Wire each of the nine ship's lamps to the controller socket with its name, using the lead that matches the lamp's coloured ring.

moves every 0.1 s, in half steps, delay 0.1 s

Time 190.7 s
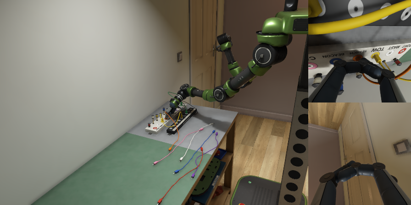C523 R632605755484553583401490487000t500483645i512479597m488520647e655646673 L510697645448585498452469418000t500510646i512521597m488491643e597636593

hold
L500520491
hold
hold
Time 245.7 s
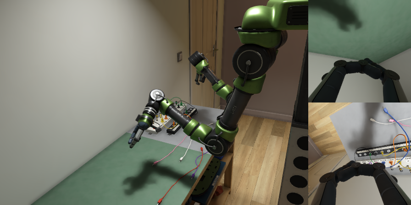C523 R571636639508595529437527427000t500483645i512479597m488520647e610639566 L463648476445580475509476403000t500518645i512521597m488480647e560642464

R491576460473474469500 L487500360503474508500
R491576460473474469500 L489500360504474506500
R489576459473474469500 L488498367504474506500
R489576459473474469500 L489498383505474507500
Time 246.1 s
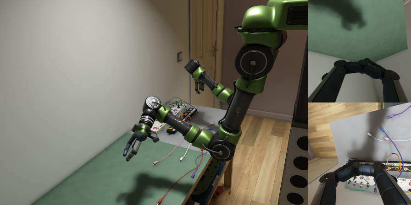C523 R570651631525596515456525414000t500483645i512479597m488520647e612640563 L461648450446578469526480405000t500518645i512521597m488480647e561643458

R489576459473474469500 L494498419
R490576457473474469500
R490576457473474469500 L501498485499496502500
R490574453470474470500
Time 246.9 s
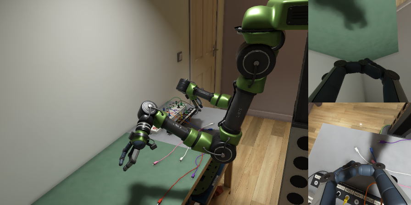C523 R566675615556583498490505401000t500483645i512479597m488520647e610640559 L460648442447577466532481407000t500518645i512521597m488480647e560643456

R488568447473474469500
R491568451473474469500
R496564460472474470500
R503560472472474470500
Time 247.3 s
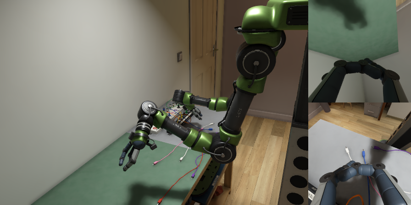C523 R565685608569572496503492400000t500483645i512479597m488520647e606639558 L460648442447577466532481407000t500518645i512521597m488480647e560643456

R508554484472474470500
R513546493473474469500
R513538497473474469500
R512532499474476471500
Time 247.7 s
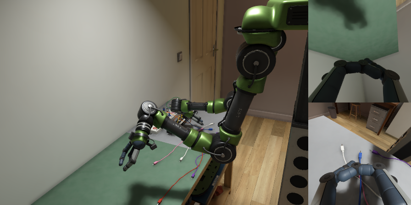C523 R567693606583555497515473405000t500483645i512479597m488520647e601637559 L460648442447577466532481407000t500518645i512521597m488480647e560643456

R507520499481482479500
hold
R503502499
R503500499
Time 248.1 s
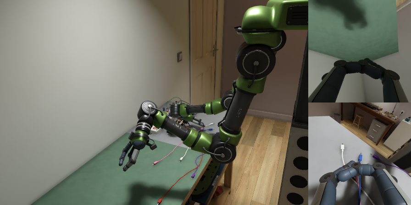C523 R567695606587549499519466408000t500483645i512479597m488520647e599636560 L460648442447577466532481407000t500518645i512521597m488480647e560643456

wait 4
R504500502 L504500502
hold
hold
L504498502
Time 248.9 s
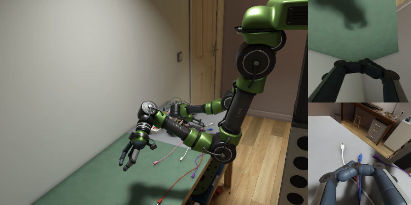C523 R567695606587550499519466408000t500483645i512479597m488520647e599636560 L460648443447577466532481407000t500518645i512521597m488480647e560643456

hold
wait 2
R530508497500496500500
R557516493500492500500
R570526490500490500500
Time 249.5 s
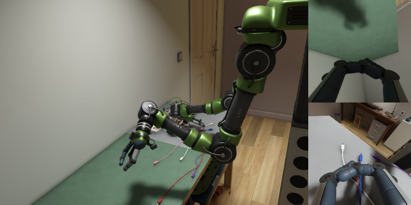C523 R569696606587550500520466408000t500483645i512479597m488520647e603638558 L460648443447577466532481407000t500518645i512521597m488480647e560643456

R560528492500490500500
R541530494500488500500
R521530497500488500500
R510526498
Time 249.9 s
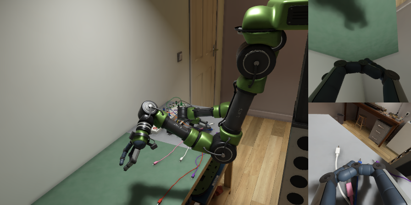C523 R578701605587550505525466410000t500483645i512479597m488520647e611641555 L461648443447577466532481407000t500518645i512521597m488480647e560643456

R505522498
R503514499
Rt500499501
Rt500498502
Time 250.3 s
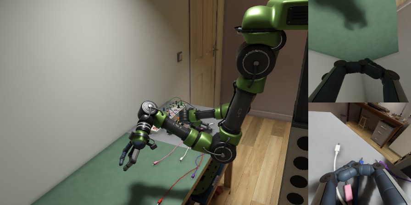C523 R579704605587549508528466410000t500484645i512479597m488520647e611641555 L460648443447577466532481407000t500518645i512521597m488480647e560643456

Rt500496502
Rt500494503
Rt500492503
Rt500498501m500485496
Rt500516496m500483494
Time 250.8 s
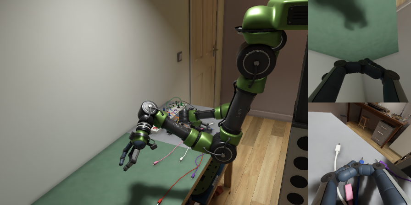C523 R578703605587549508528466410000t500484646i512479597m488519647e611641555 L460648443447577466532481407000t500518645i512521597m488480647e560643456

Rt500519495m500483494
Rm500484493
Rt500514495m500483492
Rt500515494
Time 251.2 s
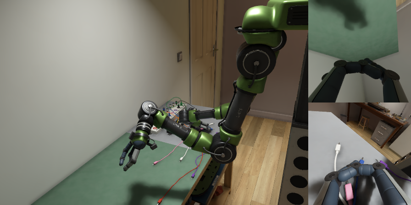C523 R578704605587549508528466410000t500492646i512479597m488511644e611641555 L460648443447577466532481407000t500518645i512521597m488480647e560643456

hold
Rt500516493
hold
Rm500482491
Rt500515494
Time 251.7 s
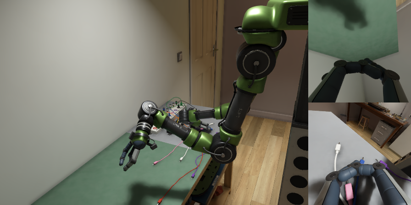C523 R578704605587549508528466410000t500493646i512479597m488512644e611641555 L460648443447577466532481407000t500518645i512521597m488480647e560643456

hold
hold
R506484496
R504462500500500504500
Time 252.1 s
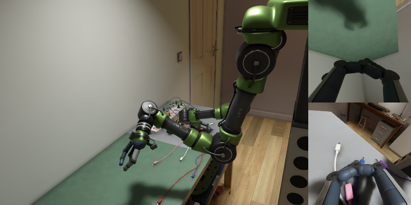C523 R579704605587550508528465410000t500493646i512479597m488512644e611641555 L460648443447577466532481407000t500518645i512521597m488480647e560643456

R500432513502502514500
R493412528506506528500
R489404544508508538500m500482491
R485400557510510543500m500482492
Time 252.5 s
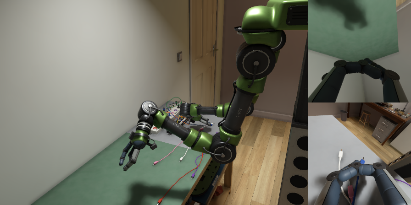C523 R577692609580560507530471409000t500493646i512479597m488513644e617643554 L460648443447577466532481407000t500518645i512521597m488480647e560643456

R485400566511510546500
R480400571513510547500
R481404573514510547500t500515494
R480410575513510549500
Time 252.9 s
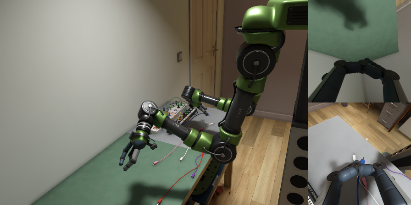C523 R573674622559581508530487405000t500494646i512479597m488513645e619643556 L460648443447577466532481407000t500518645i512521597m488480647e560643456

R477432587512510548500
R471458598512510548500
R470480606512510548500
R468490609512510548500
